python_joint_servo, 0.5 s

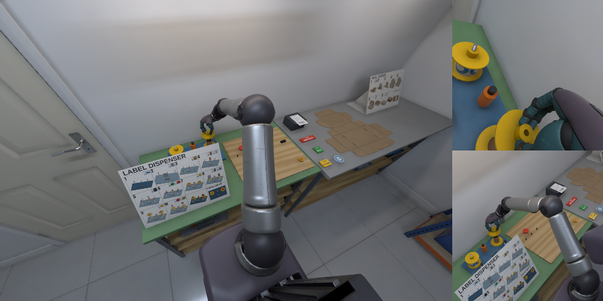R joints 19 50 13 69 28 40 -69, 704 -34 148, 0 0 -100, 79 61 0, 19, tips 15 30 124, 24 63 125, 7 64 125, -10 43 56, -22 42 51. Torso joints 699. Base. Camera 16 124 763, 62 -25 -75, -37 -93 0
arm.servo_j([0.326, 0.871, 0.219, 1.205, 0.496, 0.704, -1.201])
arm.gripper.move(0.019)
arm.move_thumb(0.015, 0.030, 0.124)
arm.move_index(0.024, 0.063, 0.125)
arm.move_middle(0.007, 0.064, 0.125)
arm.move_ring(-0.010, 0.043, 0.056)
arm.move_little(-0.022, 0.042, 0.051)
torso.move(0.699)
base.move(0.000, 0.000, 0.000)

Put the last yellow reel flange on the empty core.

arm.servo_j([0.342, 0.917, 0.240, 1.217, 0.508, 0.657, -1.240])
arm.gripper.move(0.004)
arm.move_thumb(0.017, 0.042, 0.120)
arm.move_index(0.023, 0.058, 0.123)
arm.move_middle(0.005, 0.058, 0.123)
arm.move_little(-0.021, 0.041, 0.051)
